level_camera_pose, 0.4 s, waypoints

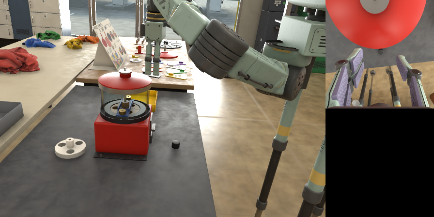R -13 251 872, 0 100 0, 17 0 99, 60. Base. Camera 554, 2 42 91, 100 -6 0
R497563468500600500517500599060 B500500500

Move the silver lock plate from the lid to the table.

R476558470500600500518500598060
